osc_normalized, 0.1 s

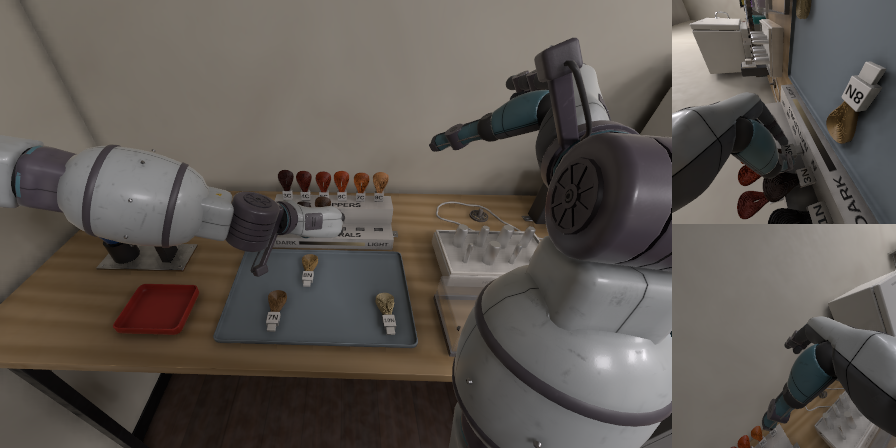R 673 25 402, 62 68 -39, 79 -52 33, 119, tips 21 -14 152, 30 130 154, 6 130 155. L 747 308 74, 77 35 -54, -42 91 -1, 9, tips 23 -37 153, 24 -77 155, 9 -55 82. Camera 226 36 540, 71 32 -63, 42 -91 0

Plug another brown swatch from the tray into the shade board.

[0.000, 0.000, 0.000, 0.000, 0.000, 0.000, -1.00, 0.000, 0.000, 0.000, 0.000, 0.000, 0.000, 0.000, 0.000, 0.000, 0.001, 0.000, -0.006, 0.000, 0.000, 0.000, 1.00, 0.000, 0.000, 0.000, 0.000, 0.000, 0.000, 0.000, 0.000, 0.000]
